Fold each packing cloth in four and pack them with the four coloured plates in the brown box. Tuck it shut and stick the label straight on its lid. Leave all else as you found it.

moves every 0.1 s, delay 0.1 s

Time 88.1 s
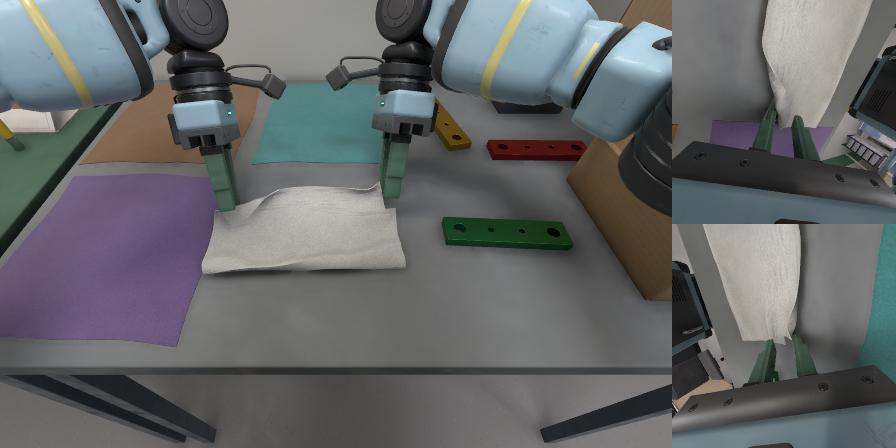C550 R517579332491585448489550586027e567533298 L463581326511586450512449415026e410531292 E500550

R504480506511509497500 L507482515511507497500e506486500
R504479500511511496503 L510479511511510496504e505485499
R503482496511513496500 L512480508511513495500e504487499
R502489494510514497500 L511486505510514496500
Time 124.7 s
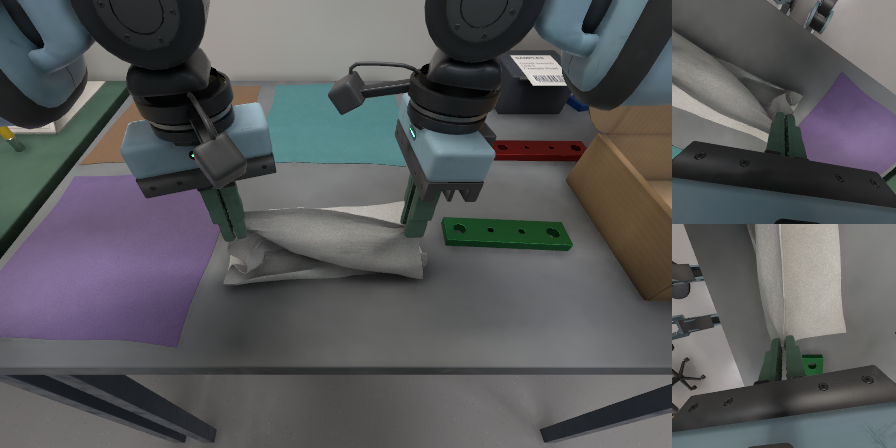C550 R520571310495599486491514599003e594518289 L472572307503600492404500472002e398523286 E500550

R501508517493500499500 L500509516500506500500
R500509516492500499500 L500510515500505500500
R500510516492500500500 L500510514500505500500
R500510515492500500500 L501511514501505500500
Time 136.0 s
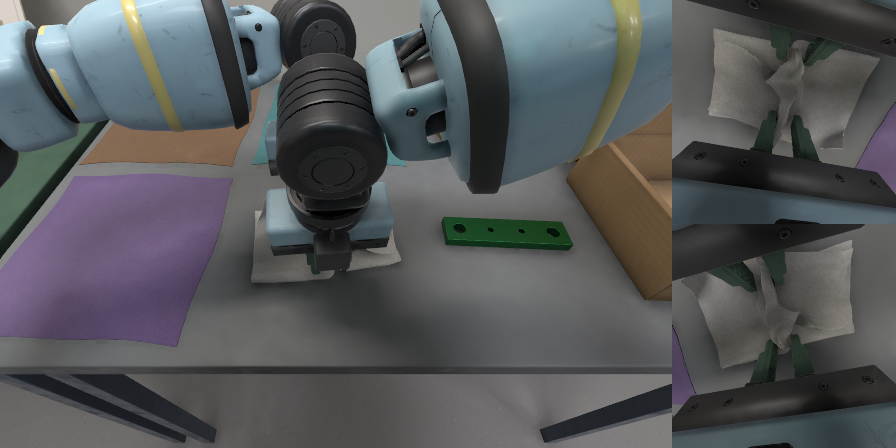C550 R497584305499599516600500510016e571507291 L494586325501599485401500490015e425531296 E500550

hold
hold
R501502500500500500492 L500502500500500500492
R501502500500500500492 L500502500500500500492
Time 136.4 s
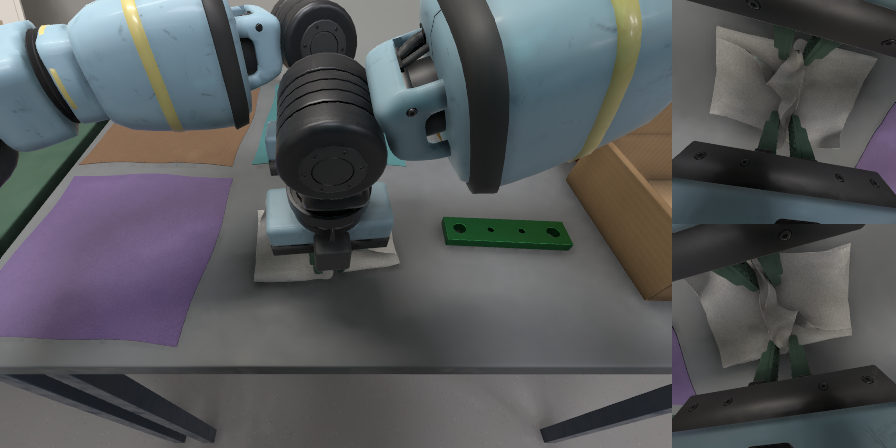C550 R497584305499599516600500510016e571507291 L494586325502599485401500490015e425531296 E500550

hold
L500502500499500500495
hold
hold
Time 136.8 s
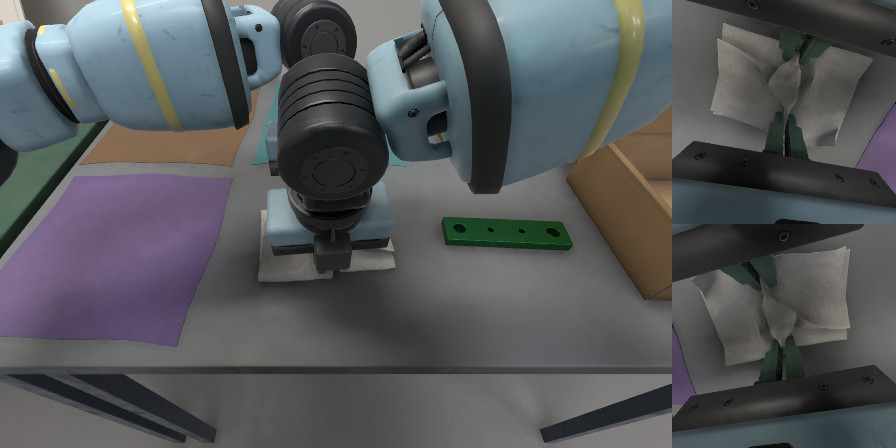C550 R497584305498599516600500510007e571507291 L494586325502599485401500490003e425531296 E500550

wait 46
R500500500 L500500500
R500497500 L500497500
R500493500e500493497 L500492501
R501488500500500500495 L500488500
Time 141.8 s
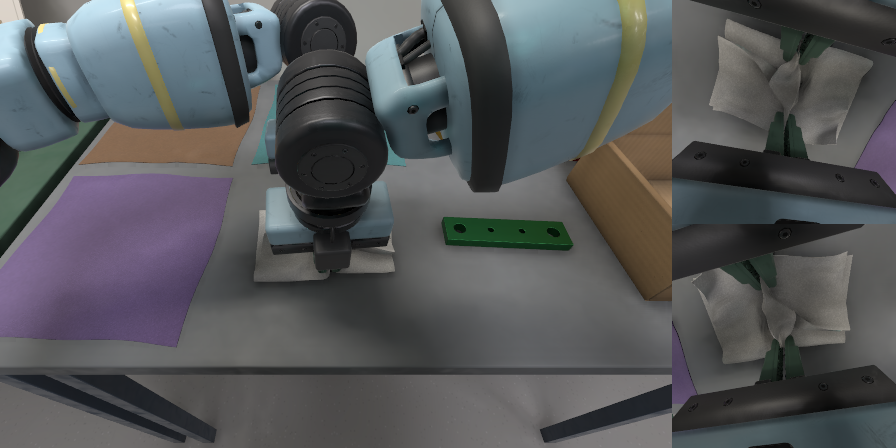C550 R497583305498599516600500510006e571506290 L494584325502599484401500490003e425530296 E500550

R500485500 L500486500
R500485501 L500485500
R500486501 L500485501
R500487500 L500487500
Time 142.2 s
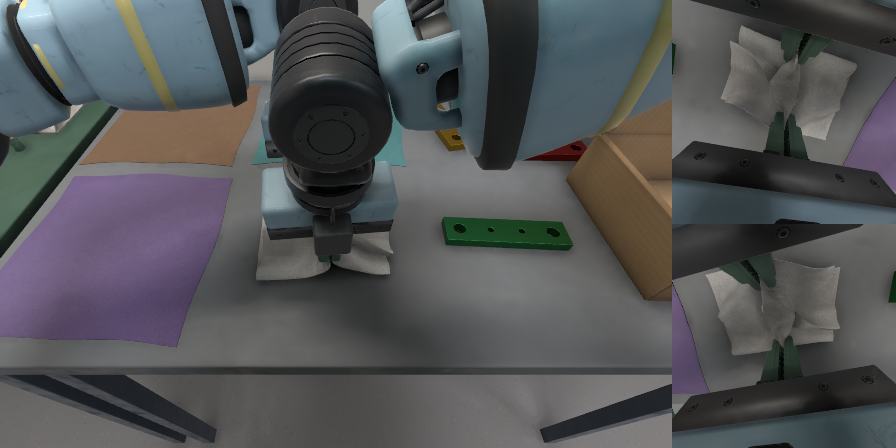C550 R497576305498599516600500510004e572503289 L494578325502599484401500490003e426528296 E500550

R500490500 L500490500
R500493500 L500494500
L500497500
hold
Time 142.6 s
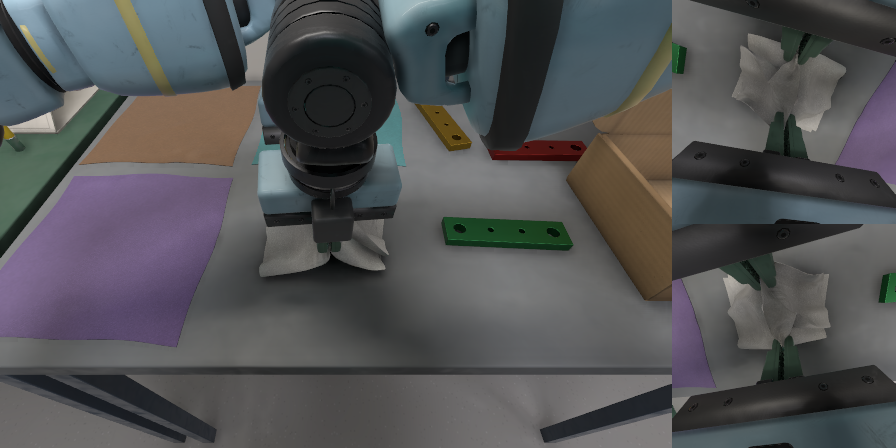C550 R497573305498599516600500510004e573502288 L494575325502599484401500490003e426526296 E500550

hold
hold
R500495500500499500500 L500496500e501494499
R500489500 L499489500500499500500
R500481499500498500500 L499480500500498500500
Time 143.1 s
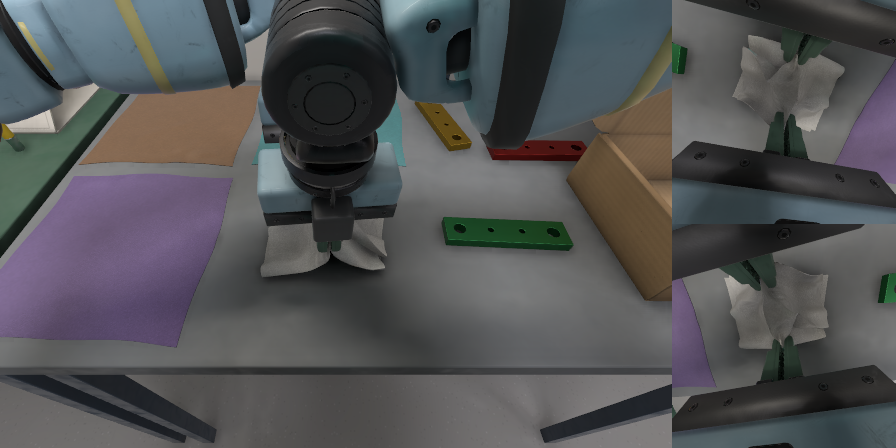C550 R497572305498599516599500510004e573502288 L494574325502599484401500490003e426525295 E500550

R500474499500497500500e505498499 L499474499500497500500
R501473499500496499500e505500500 L500473498500496500500
R502476499500495499500e505497498 L499475498500494500500
R503480499500491500500e507496496 L498480498500490500500
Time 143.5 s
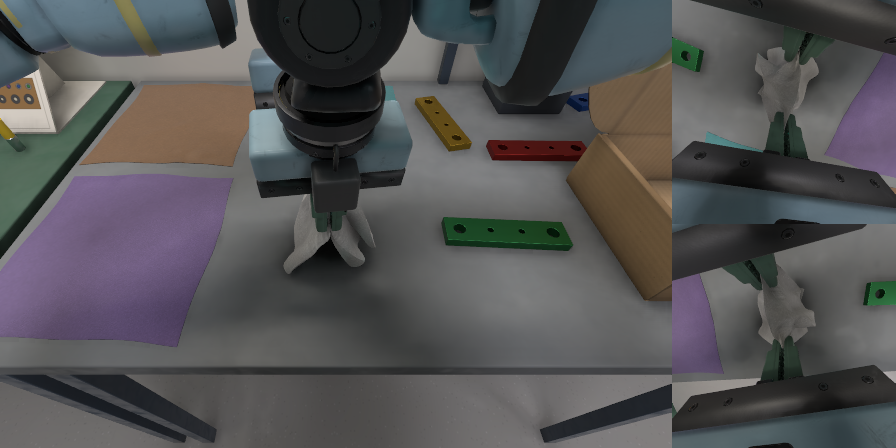C550 R497562305498599516599500515004e575501287 L494564324502599484401500486003e426520294 E500550

R504482500500486500500e509498497 L497483497500486500500
R505485500500484500500e510500498 L497485496500484500500
R506486500500483500500e511500498 L496485495500483500500
R507488499500483500500 L495487494500483500500
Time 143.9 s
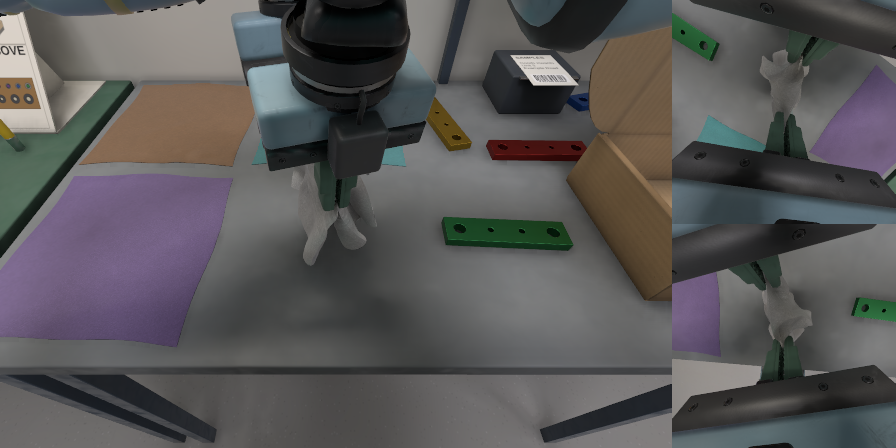C550 R499554304495599515595500532004e578500286 L493556323505599485406500467003e424515293 E500550

R507488500500483500500 L494489494500484500500
R507489500500484500500 L495490494500484500500
R507490501500484500500 L496490494500483500500
R506491500500484500500 L497490494499483500500
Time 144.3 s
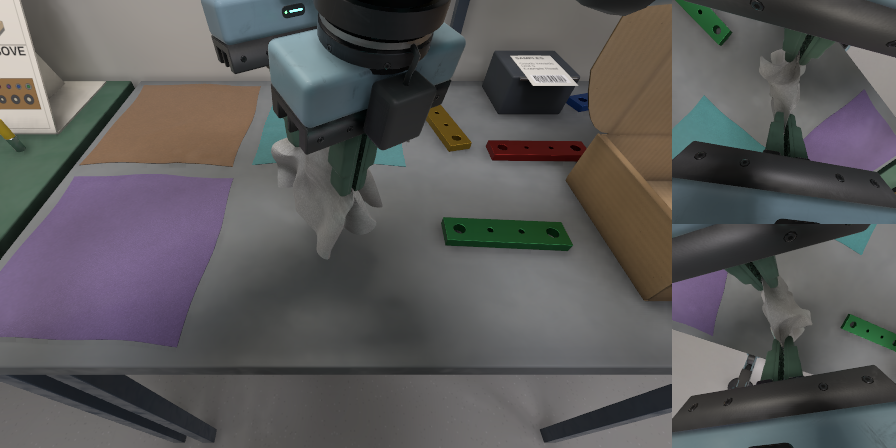C550 R502549304491599513582500558004e584501285 L490550320509599488419500442003e419512290 E500550

R505491501500483499500 L497491495499484500500e492491494
R504491501500483500500 L498492494500484500500
R504492501500484500500e505502499 L498492494500484500500
R505492502500484500500e505501499 L498491494500483500500
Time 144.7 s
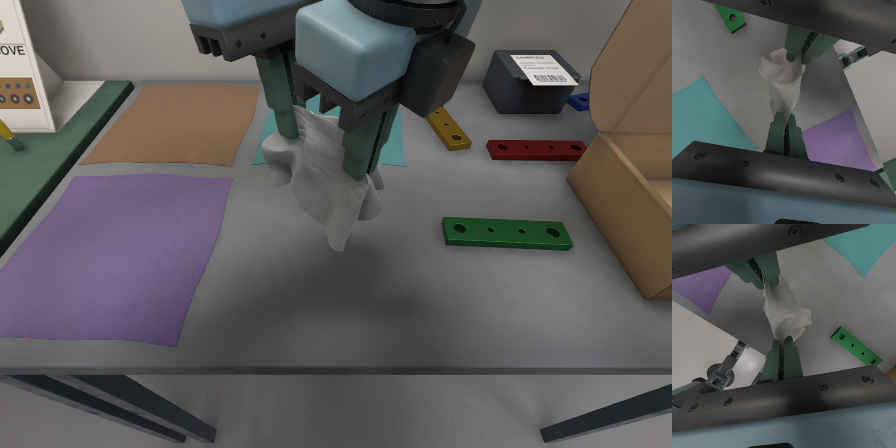C550 R504545304489599511567500575004e586503285 L490547318511599489433500426003e416509288 E500550

R504492502500483500500e504502500 L498492493500483500500
R504493502500483500500 L499492493500483500500
R504493502500484500500 L499493493500484500500
R504493503500484500500 L499493492500484500500
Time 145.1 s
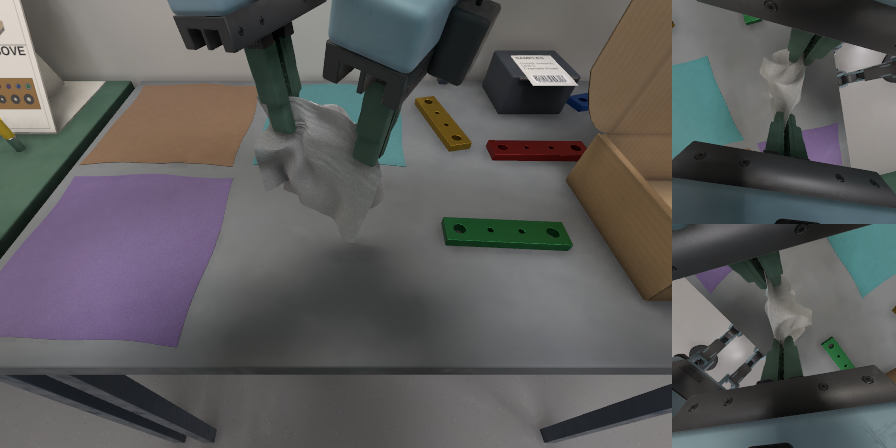C550 R506542305486599507546500589004e588504285 L489543315514599493454500411003e413505286 E500550

R503494504500483499500 L499494491500484499500
R503494503500483500500 L499495492500483499500
R502495503500484500500 L499495492500483500500e495489492
R503496504500484500500 L501495491500484500500
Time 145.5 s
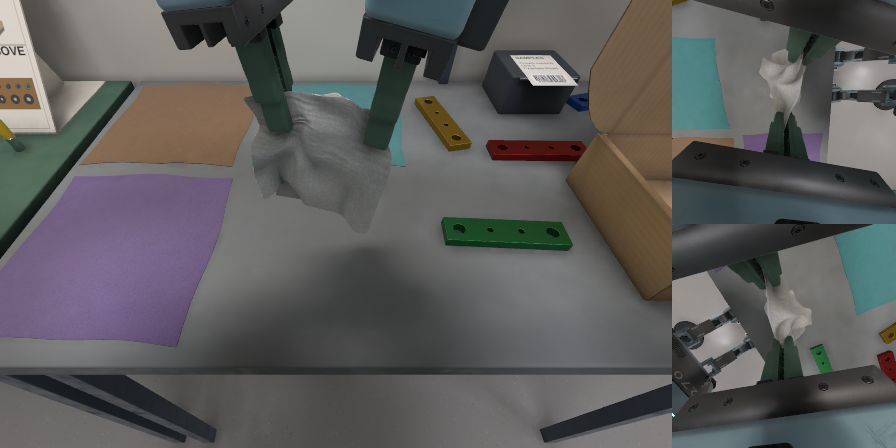C550 R508538307485599503519500598004e588506287 L488540311516599497481500402003e410501283 E500550

R502497504500485500500 L501496492500486500500e497497497
R501497503500489500500 L500498495500489500500e498503501
R501499502501493500500 L500499497500493500500e499504502
L500499498
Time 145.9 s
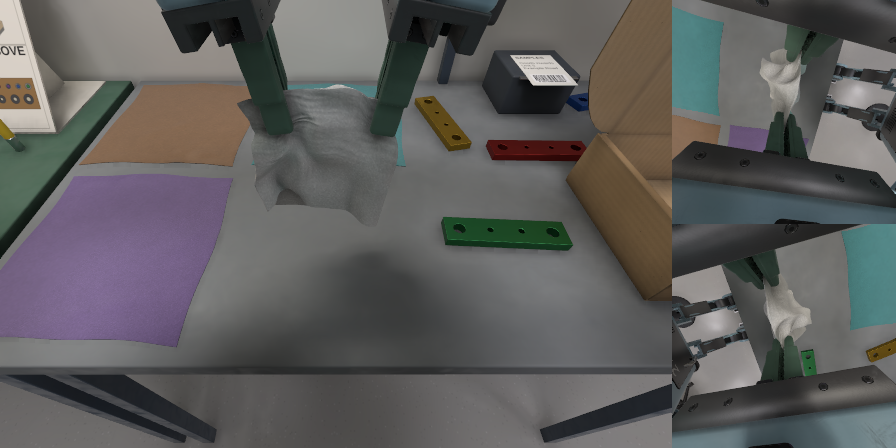C550 R509537308484599500501500600004e588508287 L489539308516599500498500400003e409500282 E500550

L500500499499499500500
hold
hold
hold
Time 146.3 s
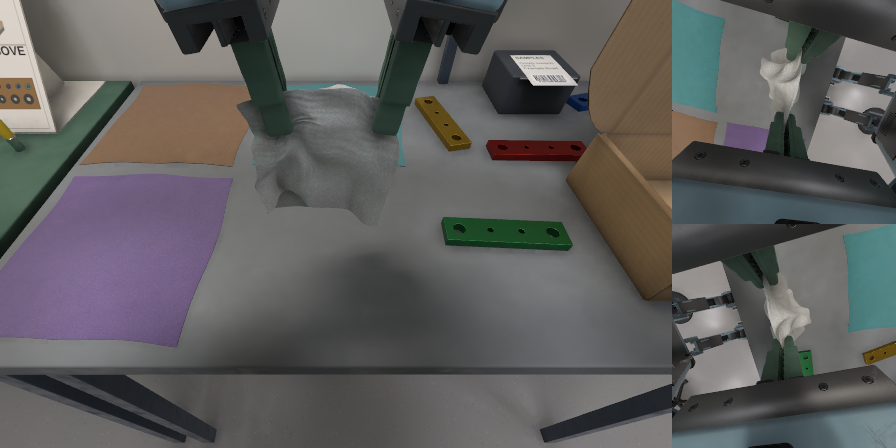C550 R509537308484599500499499600004e588508287 L489539308516599500501500400003e409501282 E500550

B500499500
R500499500 B500497500
B500494500
B500491500
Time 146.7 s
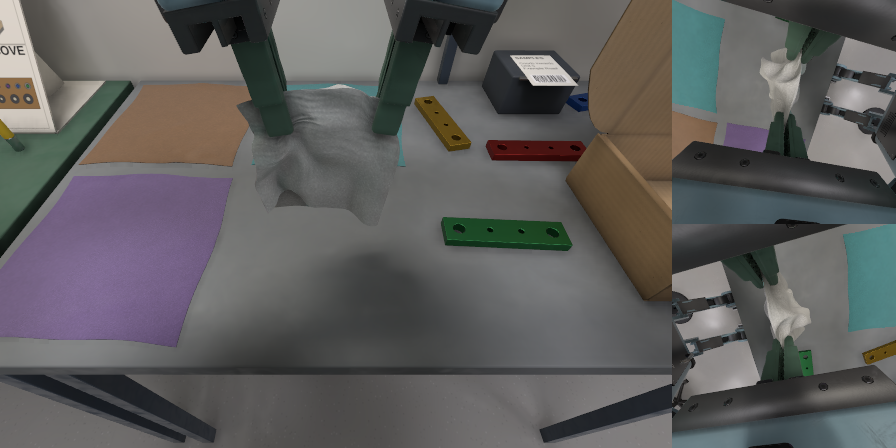C550 R509537308484599500499499600004e588508287 L489539308516599500501500400003e409501282 E500550

B500487500
B500484500
B500482500
B500479500
